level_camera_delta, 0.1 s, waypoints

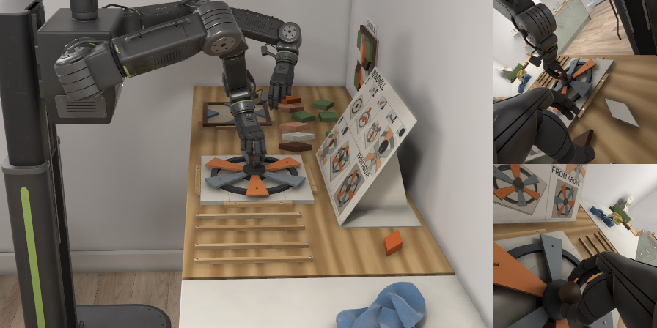R 29 722 1662, 0 100 0, 38 0 -92, 29, tips 11 19 104, 21 61 105, 5 61 106, -8 34 52, -17 33 48. L 96 664 1929, 0 100 -2, 28 2 96, 49, tips 13 -9 104, 20 -70 105, 6 -70 105, -9 -34 55, -18 -33 50. Base. Camera 787, 0 41 91, 100 -1 0

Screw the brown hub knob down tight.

R500500499500436500505t501498500i500503499m500502499l500500500 L500500499500499500501t500500500i500500500m500500500l500500500 B500501501
